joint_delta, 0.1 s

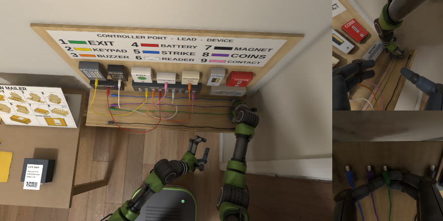R joints 14 27 58 17 -47 153, 676 -348 0, 0 0 -100, -100 -9 0, 6, tips 0 -13 129, 12 11 131, -12 10 131. L joints -39 -1 103 32 -59 19, 498 -188 173, 75 -63 -21, -56 -45 -70, 48, tips 0 34 130, 12 -32 131, -12 -32 131. Torso joints 691. Base. Camera 394 -37 1268, 22 3 -98, 5 -100 -2

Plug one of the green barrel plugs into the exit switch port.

R501500501499497500494t500503499i500497499m500498499 L500500500500500501501t500500500i500500500m500500500 B500500500
